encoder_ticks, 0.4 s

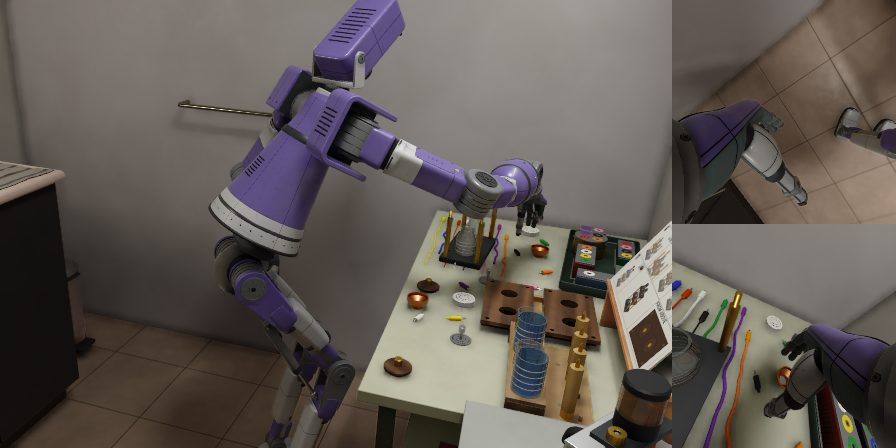R joints 91 33 -65 71 63 -55 5, 663 -147 857, 0 1 -100, 88 48 0, 79, tips 15 0 124, 24 94 125, 6 93 125, -10 40 66. L joints -4 24 13 63 43 -59 19, 17 366 485, -53 -60 -59, -30 -52 80, 96, tips 15 12 123, 21 -106 124, 4 -106 125, -13 -107 122. Torso joints 407. Base. Camera -553 -1482 1512, 38 85 -37, 92 -39 5
3085,2428,1314,2855,2770,1428,2100,79,15,0,124,24,94,125,6,93,125,-10,40,66,1998,2316,2200,2764,2541,1378,2268,96,15,12,123,21,-106,124,4,-106,125,-13,-107,122,407,0,0,2048

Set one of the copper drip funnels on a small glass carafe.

3114,2302,1318,2609,2684,1478,2180,79,15,-1,125,23,94,125,6,93,125,-10,40,66,1998,2316,2200,2765,2541,1378,2268,96,15,12,123,21,-106,124,4,-106,125,-13,-107,122,407,0,0,2048
